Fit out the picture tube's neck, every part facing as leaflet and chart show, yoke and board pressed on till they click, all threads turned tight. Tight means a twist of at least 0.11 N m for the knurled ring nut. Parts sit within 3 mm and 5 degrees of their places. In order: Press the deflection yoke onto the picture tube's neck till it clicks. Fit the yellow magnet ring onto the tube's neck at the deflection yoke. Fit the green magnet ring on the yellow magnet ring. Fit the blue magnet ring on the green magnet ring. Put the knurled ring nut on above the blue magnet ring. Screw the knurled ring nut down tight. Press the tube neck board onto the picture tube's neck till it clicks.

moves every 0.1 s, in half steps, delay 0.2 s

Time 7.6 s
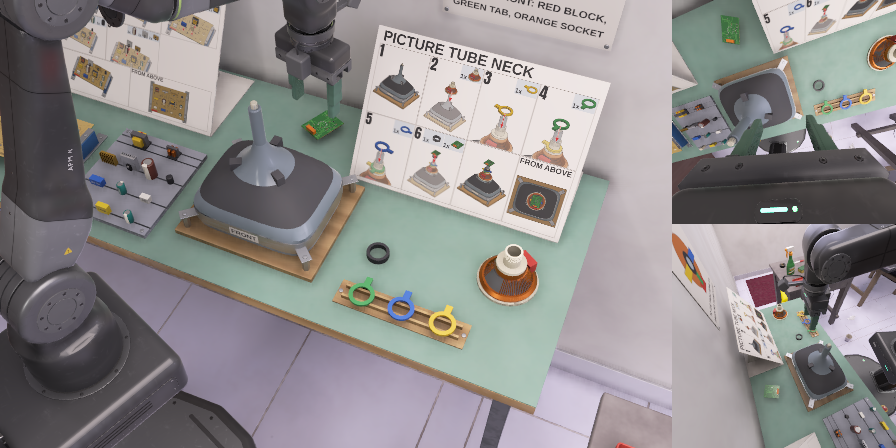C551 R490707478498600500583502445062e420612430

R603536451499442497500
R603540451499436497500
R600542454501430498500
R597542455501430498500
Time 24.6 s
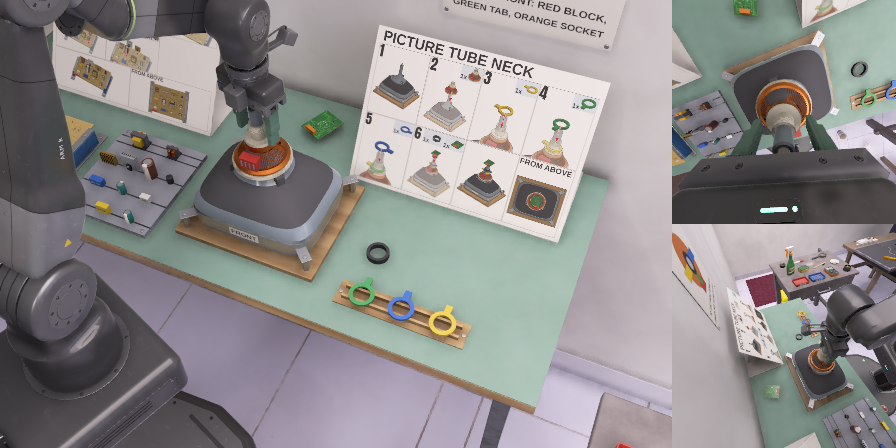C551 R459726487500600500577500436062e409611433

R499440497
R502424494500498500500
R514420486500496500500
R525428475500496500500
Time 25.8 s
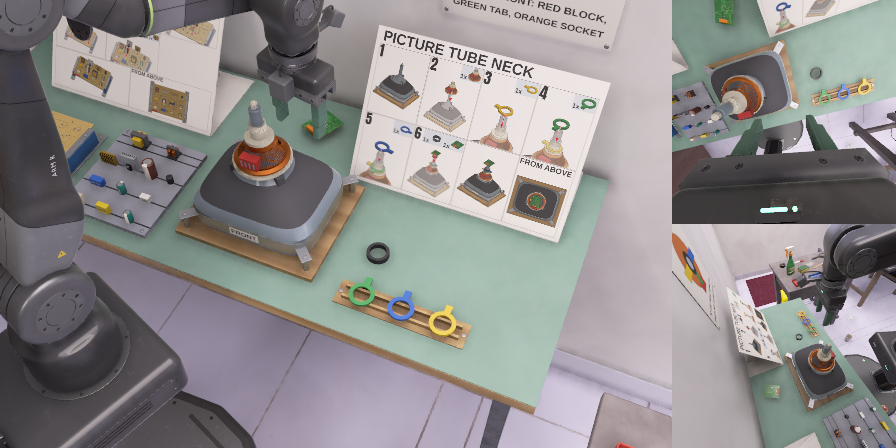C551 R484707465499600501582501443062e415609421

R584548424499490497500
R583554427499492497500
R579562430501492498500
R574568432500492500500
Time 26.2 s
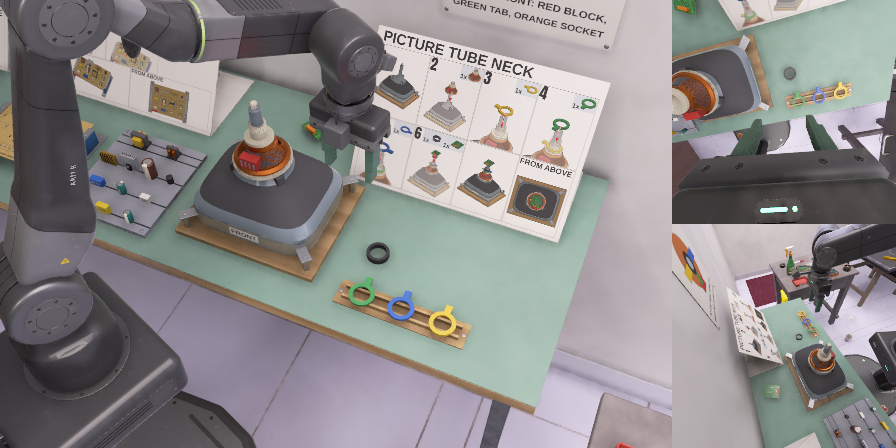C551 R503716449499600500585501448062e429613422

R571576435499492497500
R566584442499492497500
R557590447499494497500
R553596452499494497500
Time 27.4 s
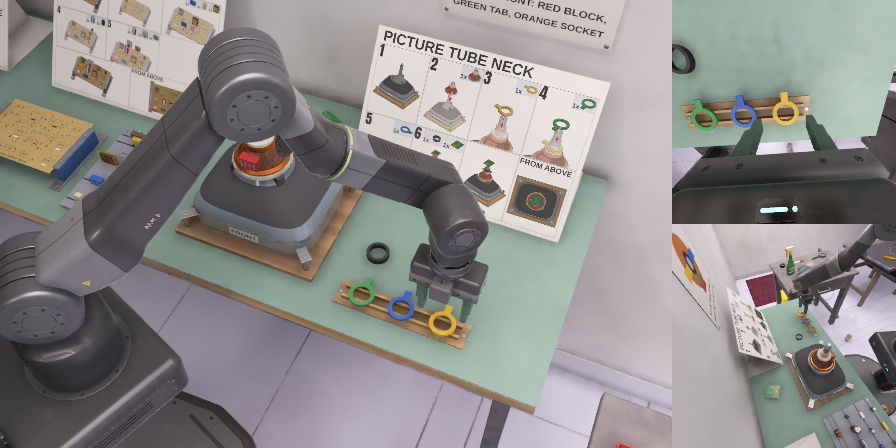C551 R535767421499600500591501458062e471643420

hold
hold
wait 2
R497498503
hold
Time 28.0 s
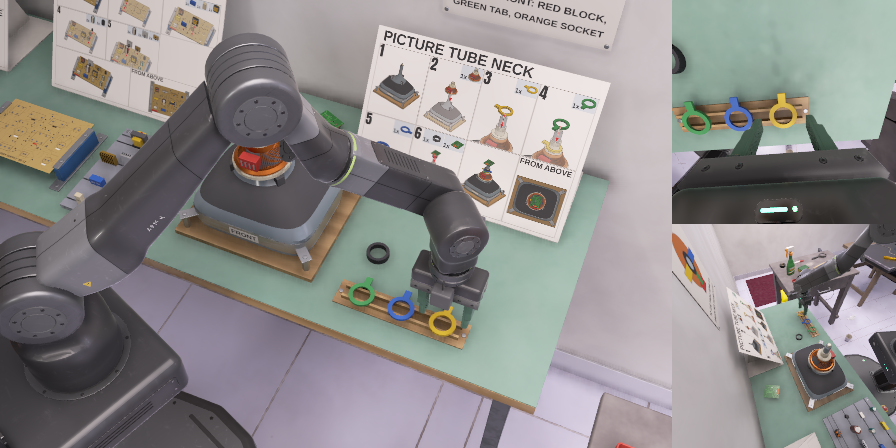C551 R536769420500600500591500458062e471643420

R497496501
hold
hold
R496514499
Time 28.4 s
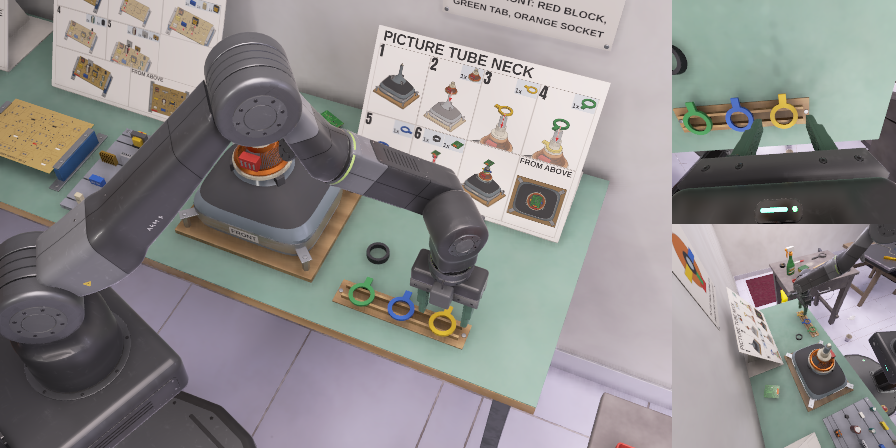C551 R535769421500600500591500458062e471643421

R496530499
R496532499
R496524499
hold
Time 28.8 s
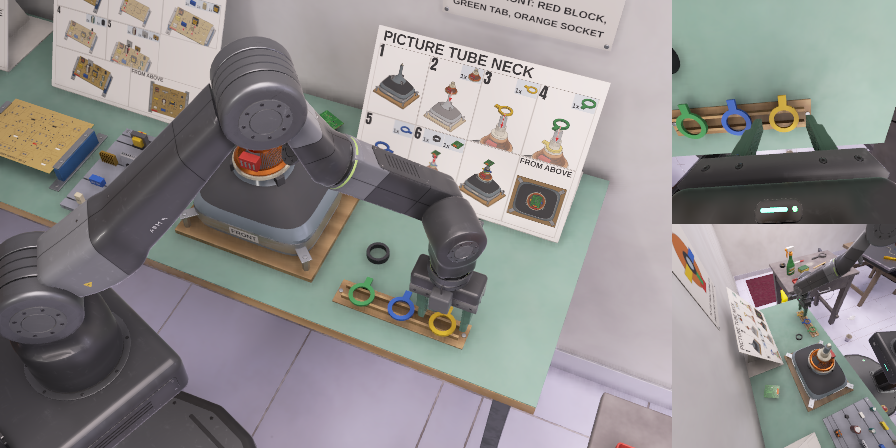C551 R535774420499600500591500458062e473646421

R497502501
R497500501501500498460
R497500501501500498460
R498498499500500500460
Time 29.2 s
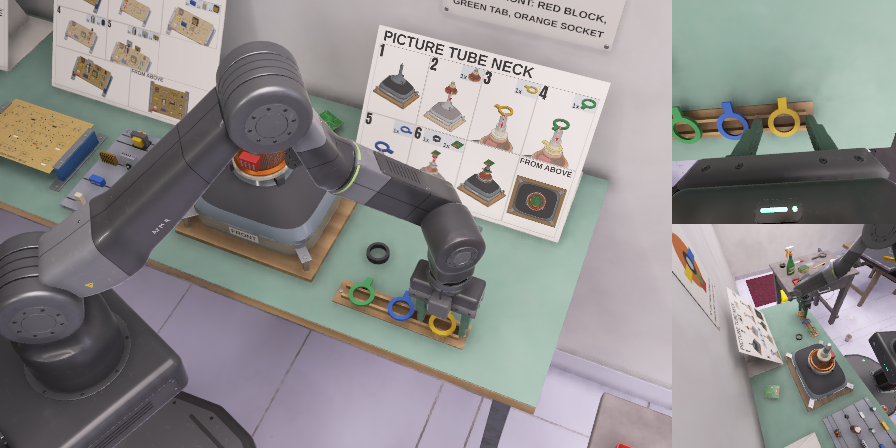C551 R535775420500600500591500458062e474647421

hold
R498498499500500500460
R498498499500500500490
R497498501500500500490
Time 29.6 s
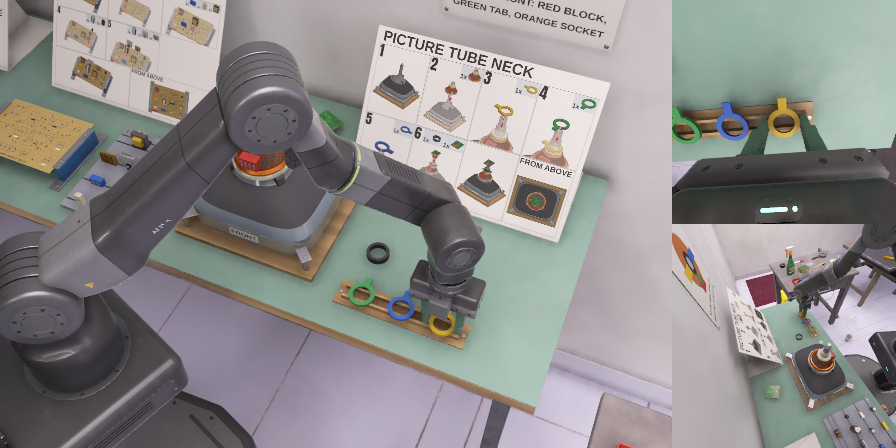C551 R535775420500600500591500458045e474647421

R497498501500500500490
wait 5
R497480501
R495460502
R488438508500492500500
R479422515500482500500
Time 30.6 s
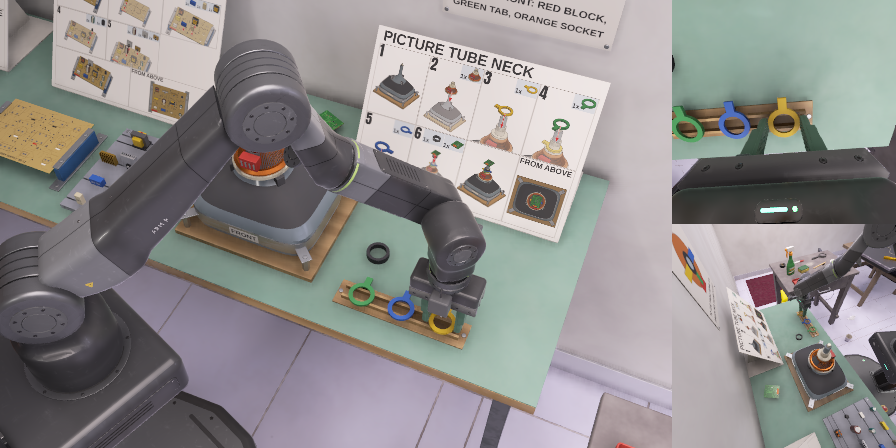C551 R535771421500600500591500458045e472645421

R466408527500472500500
R452400539500464500500
R444398549500458500500
R442400550500456500500
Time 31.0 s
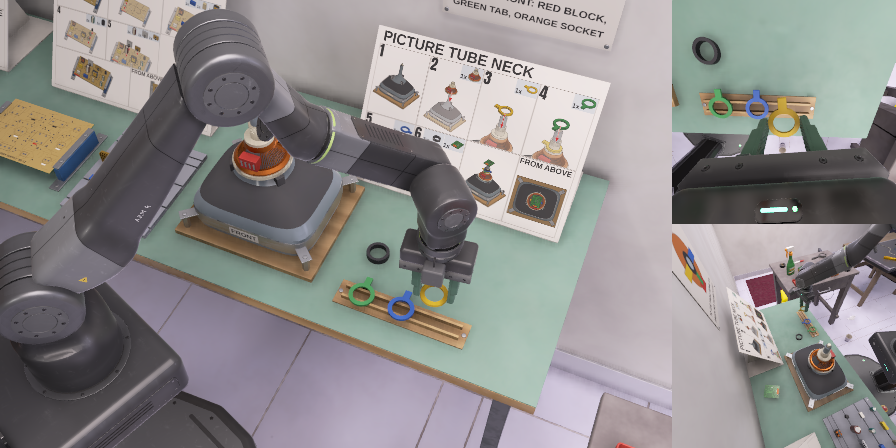C551 R528753426500600500597500477045e459632422

R438406553499452502500
R432410557499448502500
R428414562500446500500
R425420565502446501500
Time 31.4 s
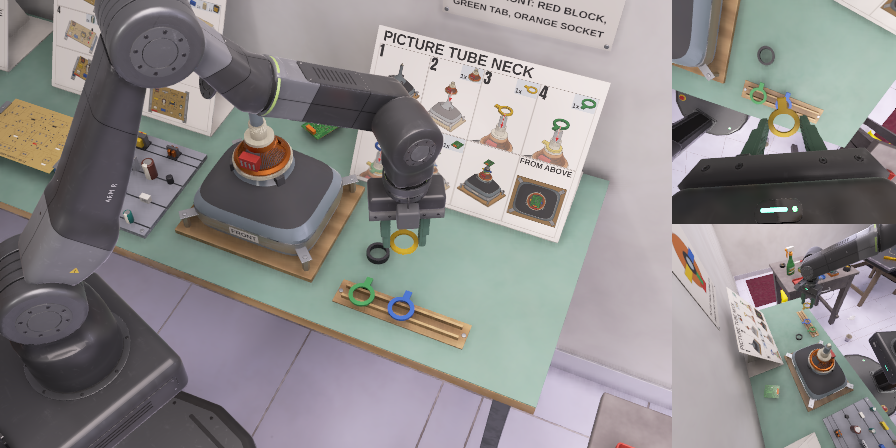C551 R515732438500600500599500513045e441619423

R422428566501446503500
R419434569499446502500
R415442574500448500500
R412450577502448501500
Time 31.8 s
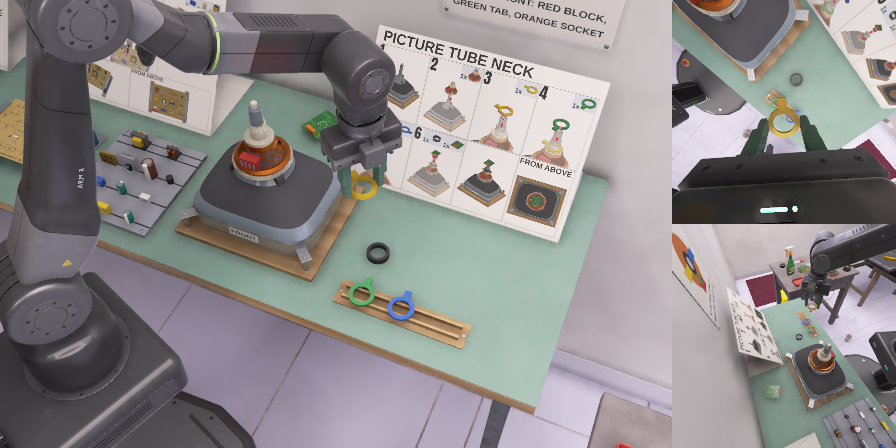C551 R498716453500600500585500552045e424611422

R411460579502450501500
R409468578501454503500
R409478578499460502500
R412486577500464500500
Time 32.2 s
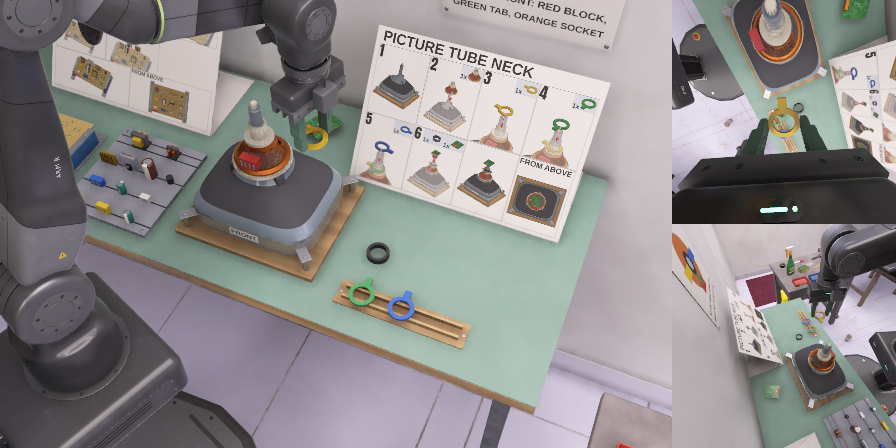C551 R479707469500600500560500580045e411608421

R424492567502472501500
R437498555502482501500
R457500539
R471500525
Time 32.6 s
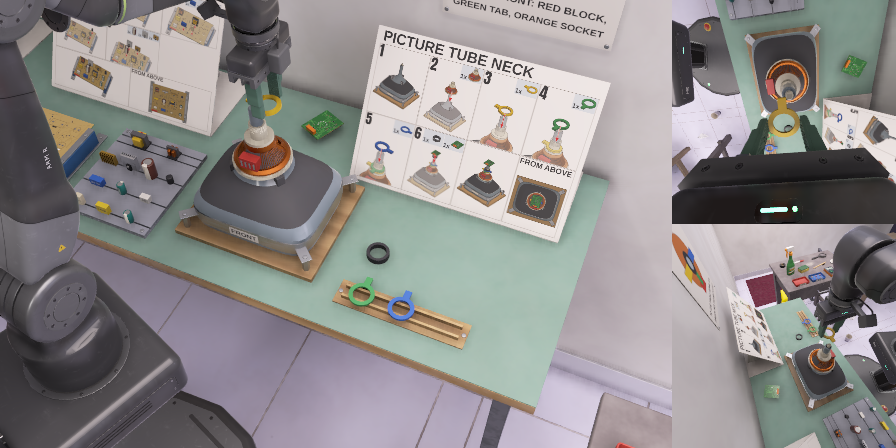C551 R462705484500600500542500591045e405607423

R487500512
R496500505
hold
hold
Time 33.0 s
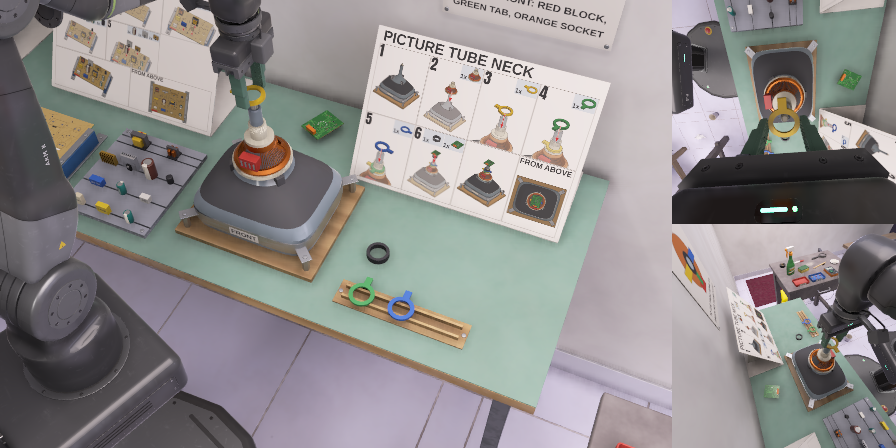C551 R458705487500600500542500591045e404607424

hold
hold
R500500496
R501500496
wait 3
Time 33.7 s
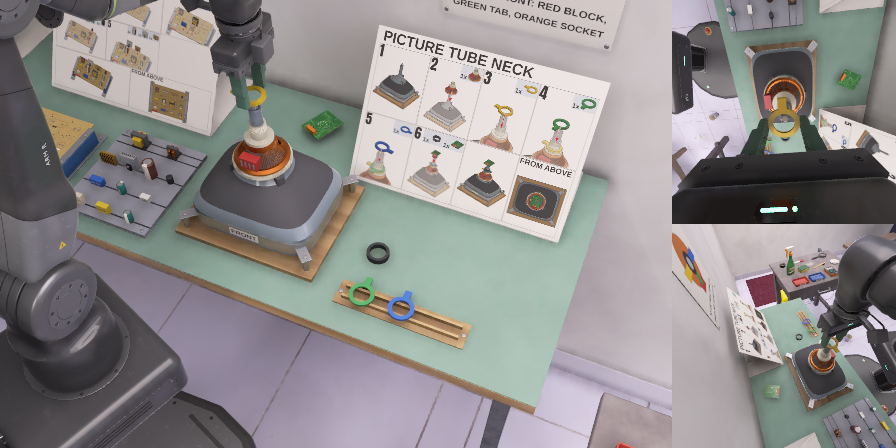C551 R459705487500600500542500591045e404607424

R499514497
R498528499
R498538499
R498544499
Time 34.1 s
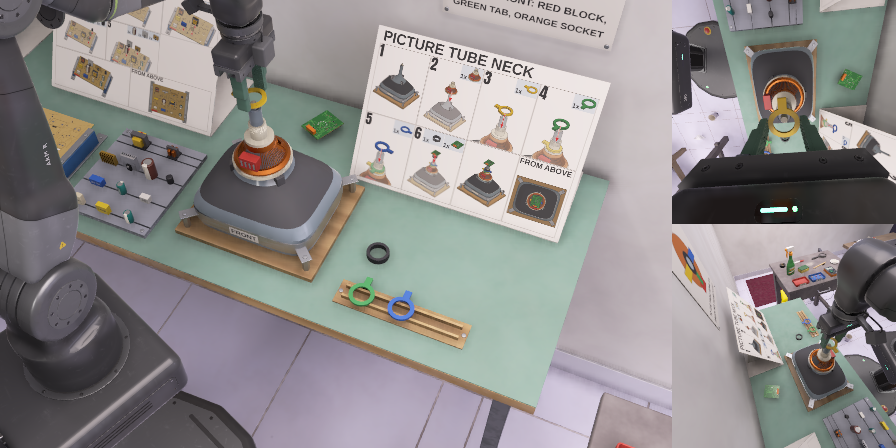C551 R459708487500600500542500591045e404607425

R499548497
R499548497
R501546498
R499544497
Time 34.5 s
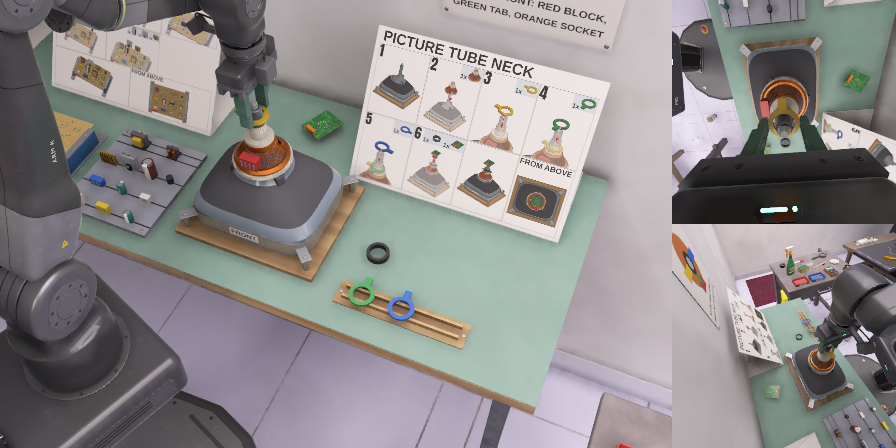C551 R459719487500600500542500591045e407609430

R499534497
R498522499
R498512499
hold
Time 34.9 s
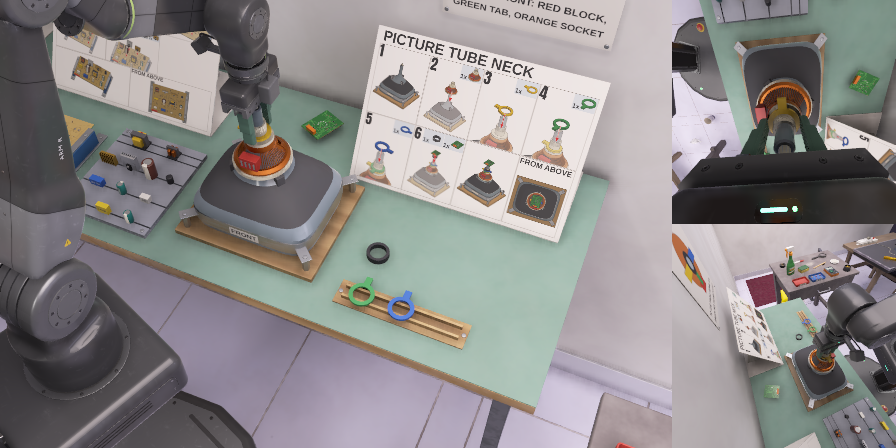C551 R459726487500600500542500591045e409611434

hold
R501500498500500500518
hold
hold
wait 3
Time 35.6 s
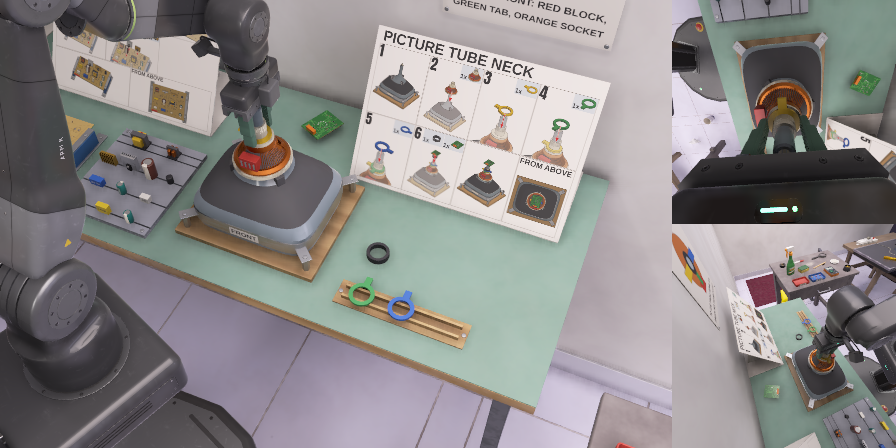C551 R459727487500600500542500591057e409611434

hold
hold
R498482499
R498462499
R499442497500506500500
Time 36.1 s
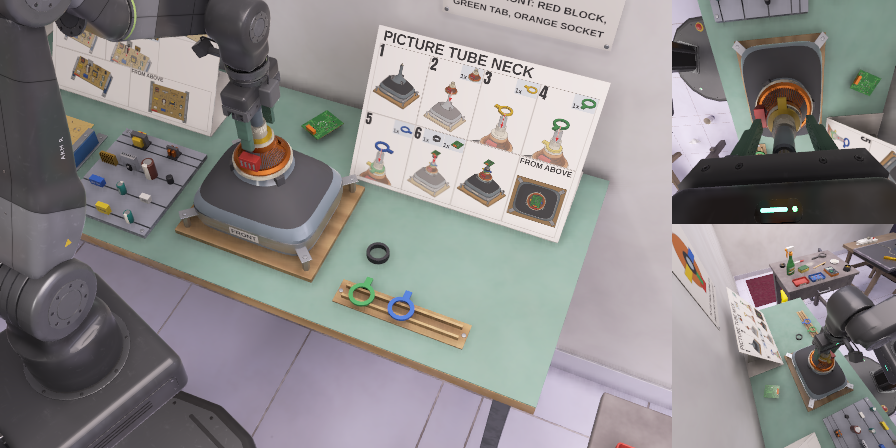C551 R459726487500600500542500591063e409611433

R502428494499514502500
R507426488500520500500
R515436478500522500500
R527460465500522500500
